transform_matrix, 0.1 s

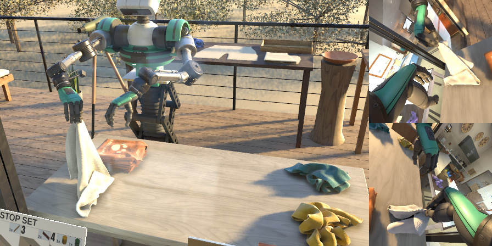R 694 -10 1119, 15 6 -99, 49 87 12, 0, tips 15 39 125, 22 53 126, 4 48 125, -12 47 122, -28 49 110. L 676 172 1114, 30 0 -95, -55 82 -17, 43, tips 15 -18 124, 21 -76 125, 4 -76 125, -12 -77 122, -28 -79 109. Base. Camera 1782 830 1733, -85 -29 -45, -31 95 -4
right matrix: -0.862 0.485 0.148 0.694 0.497 0.866 0.056 -0.010 -0.101 0.122 -0.987 1.119; gripper: 0.000; thumb: 0.015 0.039 0.125; index: 0.022 0.053 0.126; middle: 0.004 0.048 0.125; ring: -0.012 0.047 0.122; little: -0.028 0.049 0.110
left matrix: -0.780 -0.549 0.301 0.676 -0.575 0.818 0.002 0.172 -0.247 -0.172 -0.954 1.114; gripper: 0.043; thumb: 0.015 -0.018 0.124; index: 0.021 -0.076 0.125; middle: 0.004 -0.076 0.125; ring: -0.012 -0.077 0.122; little: -0.028 -0.079 0.109
base: 0.000 0.000 0.000

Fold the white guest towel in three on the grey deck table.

right matrix: -0.862 0.487 0.141 0.695 0.498 0.866 0.056 -0.010 -0.095 0.119 -0.988 1.119; thumb: 0.021 0.082 0.101; index: 0.018 0.026 0.113; middle: 0.005 0.037 0.119; little: -0.028 0.050 0.110
left matrix: -0.780 -0.549 0.301 0.677 -0.575 0.818 0.002 0.172 -0.247 -0.172 -0.954 1.113; little: -0.028 -0.078 0.109
